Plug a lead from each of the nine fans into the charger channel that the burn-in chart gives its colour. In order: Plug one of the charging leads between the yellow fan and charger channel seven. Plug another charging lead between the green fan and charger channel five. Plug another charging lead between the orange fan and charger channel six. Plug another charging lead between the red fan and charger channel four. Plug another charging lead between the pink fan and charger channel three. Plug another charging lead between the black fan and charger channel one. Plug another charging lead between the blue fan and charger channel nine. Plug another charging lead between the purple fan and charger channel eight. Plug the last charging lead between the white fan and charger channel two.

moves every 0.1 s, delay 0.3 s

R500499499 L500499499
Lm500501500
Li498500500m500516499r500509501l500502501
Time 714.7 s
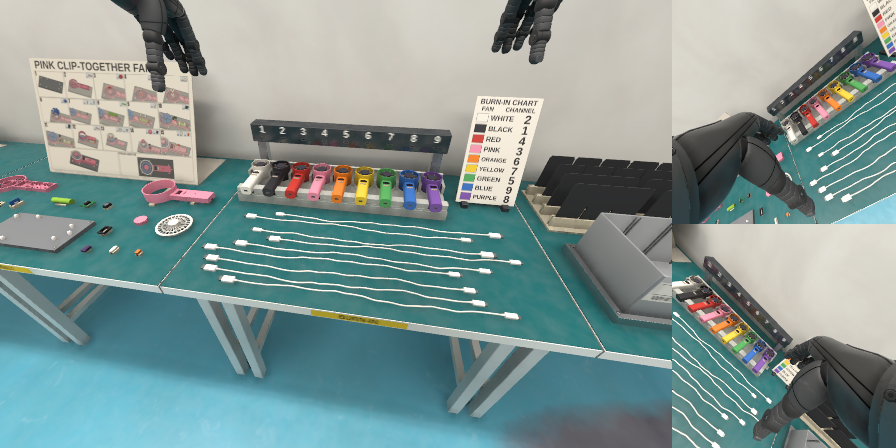C539 R555507345500600500508500600080t513490603i518589604m503590605r489590602l476588586e582489257 L449514346500600500492500400081t513510603i518411604m503410605r489410602l476412586e406495263 E504539

R500500498 Li497500500m500537488r500536496l502520506
Li496500500m501547468r502554473l505545497
Li497500500m502535463r502544457l506551473
Lr502520462l503532461
Lm501504489l502510471
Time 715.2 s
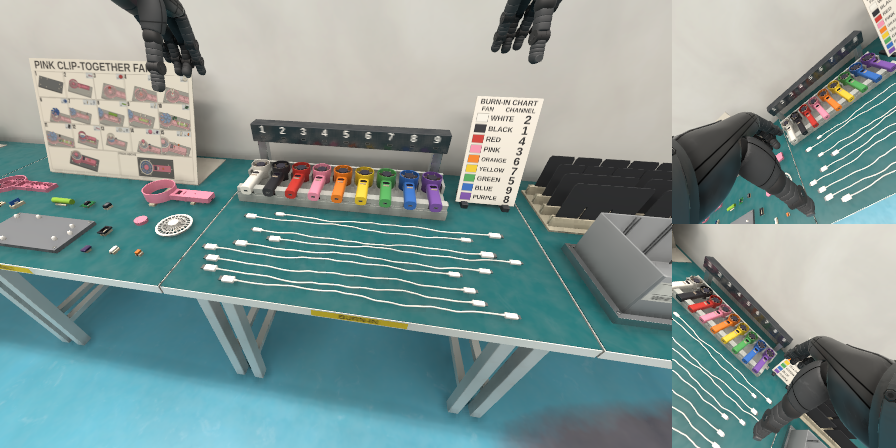C539 R555507345500600500508500600080t513490603i518589604m503590605r489590602l476588586e582489257 L449514346500600500492500400073t513510603i515411604m503439599r489435602l478425591e406495263 E504539

Lm500501495l500500486
Lm500500496r500499496
Rm500499500 Ll500499498
Ri498500500m500484499r500491501l500498501 Ll500500499
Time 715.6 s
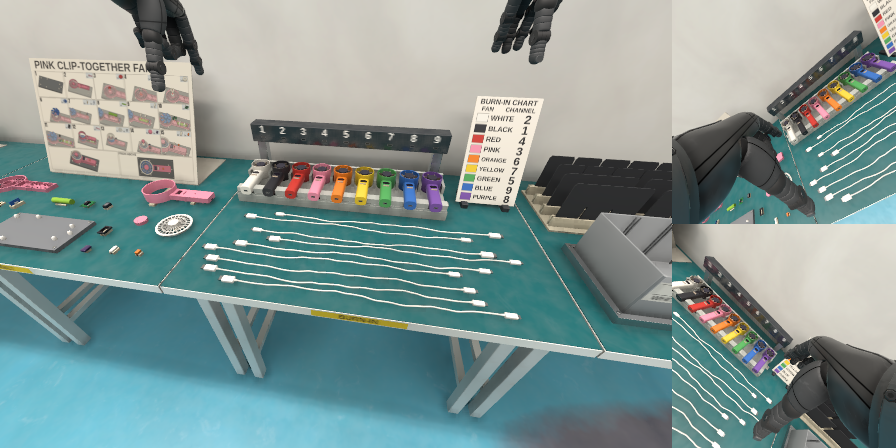C539 R555507345500600500508500600080t513490603i518589604m503590605r489590602l476588586e582489257 L449514346500600500492500400060t513511603i513412604m505464566r491467559l482468554e406495263 E504539

Ri496500500m500463488r500464495l502480506
Ri496500500m501453468r502446473l505455497
Ri497500500m502465463r502457456l506449473
Rl503468461
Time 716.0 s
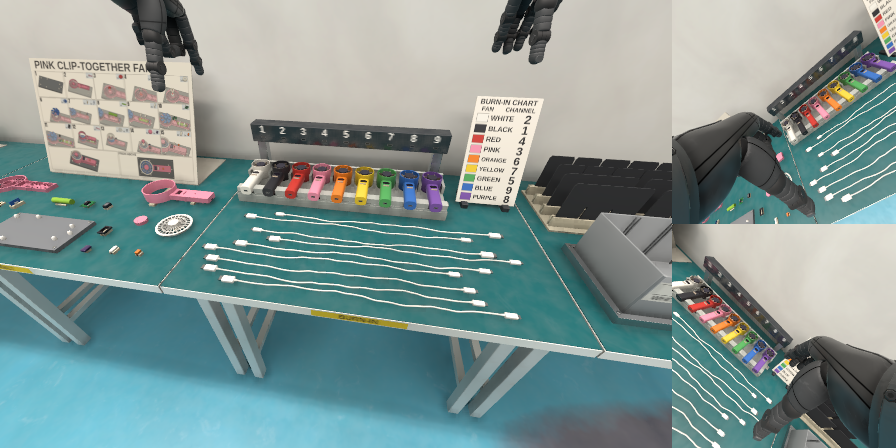C539 R555507345500600500508500600080t513490603i517589604m503579605r489584603l476586587e582489257 L449514346500600500492500400061t513511603i513412604m505464563r491466556l482467551e406495263 E504539

Rm501496489l502490471
Rm500499495l500500486
Rm500500496r500501496
R500498499l500501498 L500498498
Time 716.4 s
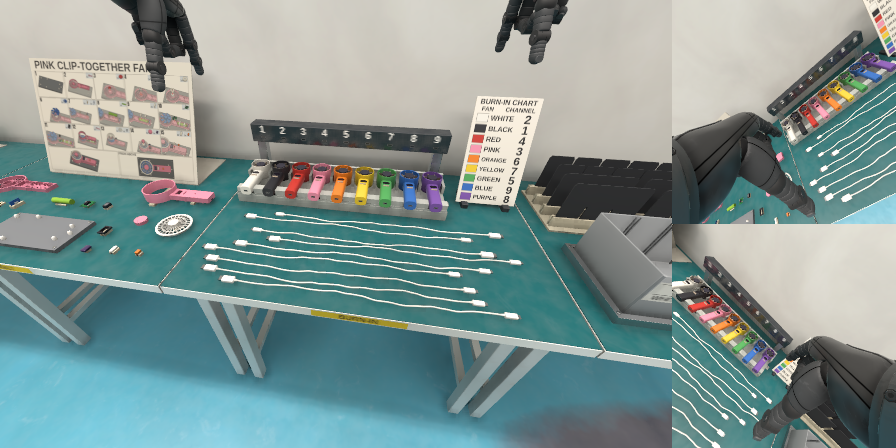C539 R555507345500600500508500600060t513490603i513589604m505537567r491533561l482532558e582489257 L449514346500600500492500400061t513511603i513412604m505464563r491466556l482468550e406495263 E504539

R500494499l500500499e499495502 L500495498e500495501
R500489499e500490501 L501489498e500489501
R501483498e500483501 L501483499e501483501
R501478498e500479501 L501477499e501479501
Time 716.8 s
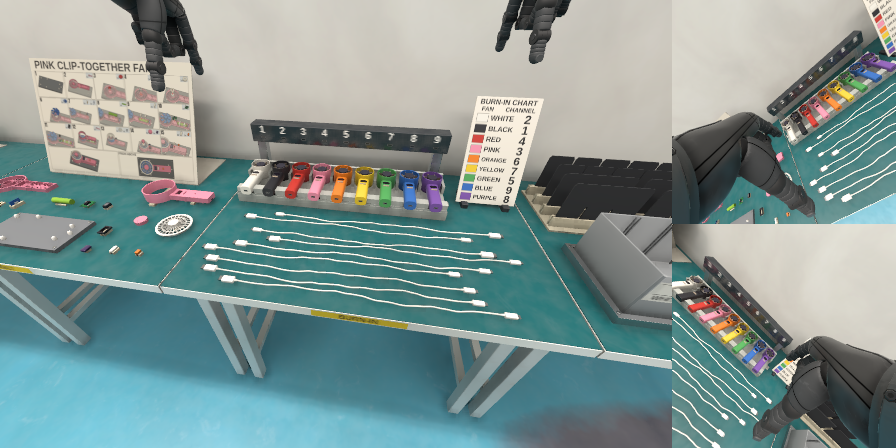C539 R555507345500600500508500600061t513489603i513589604m505536563r491534556l482533551e582489257 L449514346500600500492500400060t513511603i513412604m505464563r491466556l482468550e406495263 E504539

R501472498e498476502 L500472499e502475502
R500469499e497475503 L500469499e502474502
R500469499e497475503 L500469499e502474502
R500472499e498475502 L500472499e502474501
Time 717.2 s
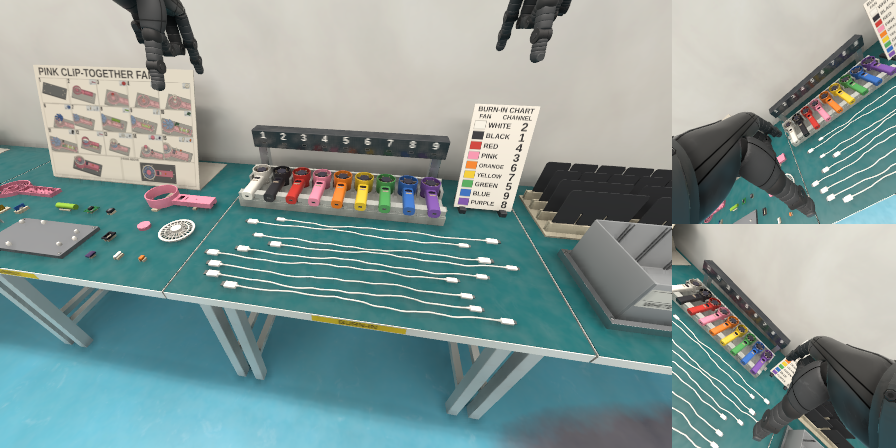C539 R555507345500600500508500600061t513489603i513589604m505536563r491534556l482532550e582490257 L449514346500600500492500400060t513511603i513412604m505464563r491466556l482468550e406496263 E504539

R500474499e499475502 L500474498e501475501
R500476499e500476501 L501475498e500475501
R500475498e500475501 L501475498e500475501
R501474498e500475501 L500474499e501475501
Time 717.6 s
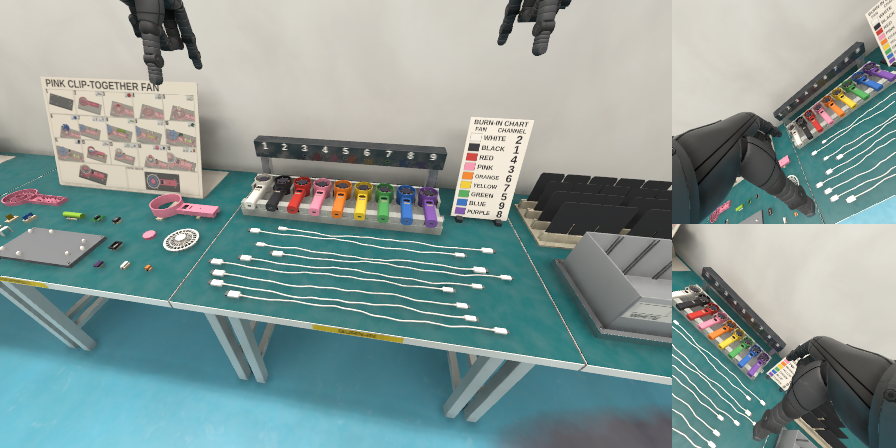C539 R555506345500600500508500600061t513489603i513589604m505536563r491534556l482532550e581490258 L449513346500600500492500400060t513511603i513412604m505464563r491466556l482468550e407495263 E504539

R501474498e500475501 L500474499e501475501
R501474499e500476502 L500474499e501475501
R500475499e500476502 L500475498e500475501
R500474499e499475502 L500474498e500475501
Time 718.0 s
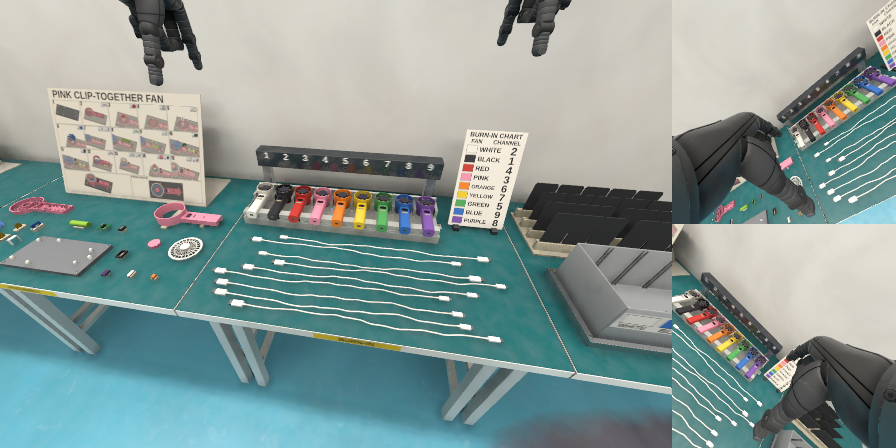C539 R555506345500600500508500600061t513489603i513589604m505536563r491534556l482532550e582489257 L449513346500600500492500400060t513511603i513412604m505464563r491466556l482468550e407494263 E504539

R500474498e499475501 L500474498e501475501
R500475498e499475501 L500475499e501475502
R500476498e500476501 L501475499e501475502
R500475499e500475502 L501474499e501475502
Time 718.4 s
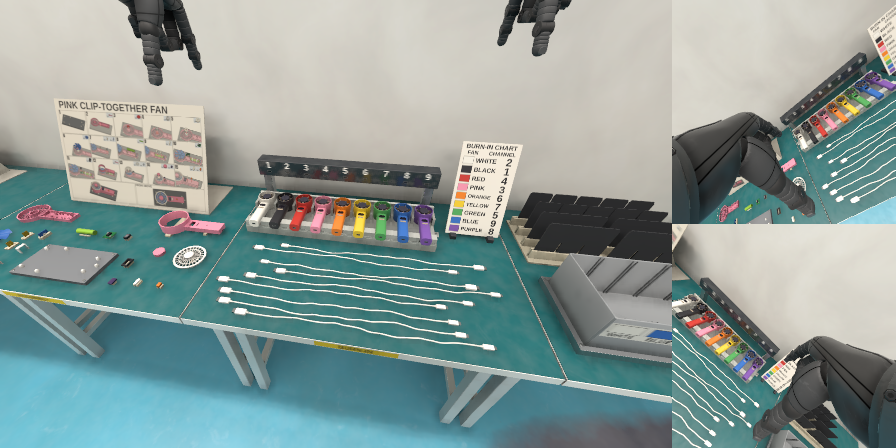C539 R555506345500600500508500600061t513489603i513589604m505536563r491534556l482532550e582490258 L449513345500600500492500400060t513511603i513412604m505464563r491466556l482468550e407495263 E504539

R501474499e500475502 L501474499e501475501
R501474499e499475502 L500474498e500475501
R500474498e499475501 L500475498e500475501
R500474498e499475501 L500474498e500475501
